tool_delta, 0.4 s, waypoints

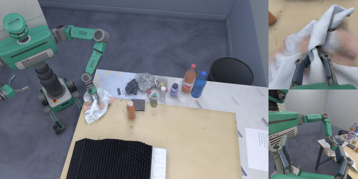R -797 1217 854, 62 7 79, 78 10 -62, 116. L -344 1550 867, 32 65 -69, -91 0 -42, 4. Base. Camera 2366, -2 84 54, 100 3 0

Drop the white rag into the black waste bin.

R500502500 L551512564501500500502 B500500500
